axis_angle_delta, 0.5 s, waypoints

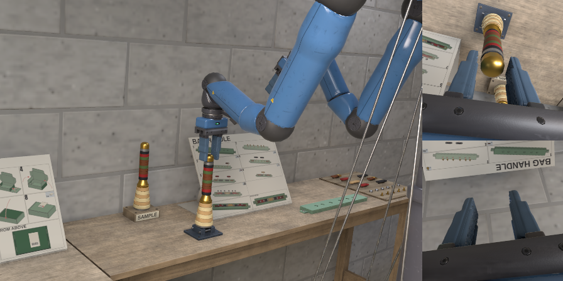R 557 -219 461, 59 0 -81, 0 100 0, 43. L 552 86 258, 0 0 -100, 4 100 0, 39. Base. Camera -514 1198 622, 68 -71 -20, -71 -70 8

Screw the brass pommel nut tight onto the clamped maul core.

left position: 0.0 0.0 0.0; rotation: 0.01 -0.01 1.00 62.2
base: 0.0 0.0 0.0
